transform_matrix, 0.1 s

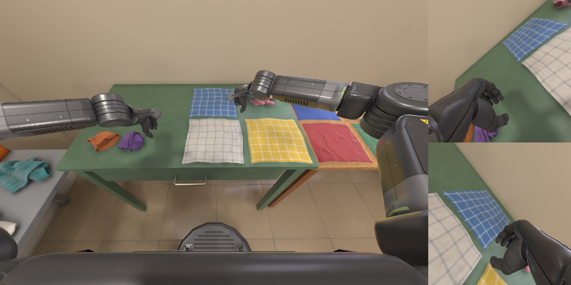R 622 -119 964, 14 -6 -99, 94 31 11, 30, tips 15 24 125, 21 69 125, 4 70 125, -13 70 122, -28 72 109. L 470 247 967, 0 0 -100, -100 -1 0, 30, tips 15 -25 124, 21 -70 125, 4 -69 125, -12 -70 121, -28 -71 110. Base. Head 0 52. Camera 76 1 1415, 60 0 -80, 0 -100 0
right matrix: -0.303 0.943 0.136 0.622 0.947 0.314 -0.064 -0.119 -0.103 0.110 -0.989 0.964; gripper: 0.030; thumb: 0.015 0.024 0.125; index: 0.021 0.069 0.125; middle: 0.004 0.070 0.125; ring: -0.013 0.070 0.122; little: -0.028 0.072 0.109
left matrix: 0.008 -1.000 -0.002 0.470 -1.000 -0.008 -0.002 0.247 0.002 0.002 -1.000 0.967; gripper: 0.030; thumb: 0.015 -0.025 0.124; index: 0.021 -0.070 0.125; middle: 0.004 -0.069 0.125; ring: -0.012 -0.070 0.121; little: -0.028 -0.071 0.110
base: 0.000 0.000 0.000
head: -0.001 0.907

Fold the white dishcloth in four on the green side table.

right matrix: -0.218 0.975 0.041 0.611 0.976 0.219 -0.021 -0.118 -0.029 0.035 -0.999 0.956; index: 0.021 0.069 0.126
left matrix: 0.007 -1.000 -0.002 0.470 -1.000 -0.007 -0.002 0.246 0.002 0.002 -1.000 0.967; thumb: 0.015 -0.024 0.124; middle: 0.004 -0.070 0.125
